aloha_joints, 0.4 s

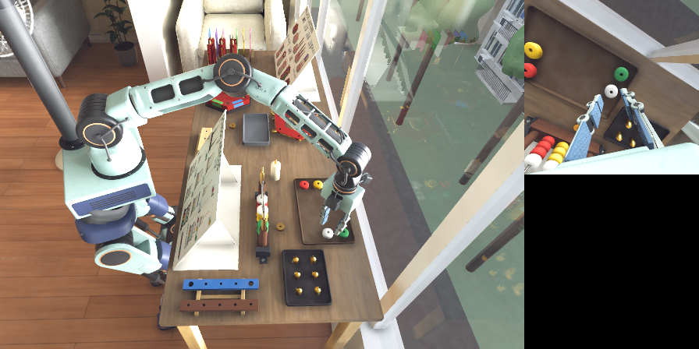R joints 10 70 -48 63 49 66 -80, 565 -348 72, -1 0 -100, 40 -92 0, 42. Torso joints 375. Base. Camera 140 -758 921, 27 60 -75, 92 -39 2
[0.182, 1.216, -0.834, 1.101, 0.853, 1.160, -1.394, 0.30, 0.375, 0.000, 0.000, 0.000]

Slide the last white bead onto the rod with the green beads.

[0.176, 1.238, -0.845, 1.103, 0.881, 1.150, -1.406, 0.30, 0.375, 0.000, 0.000, 0.000]
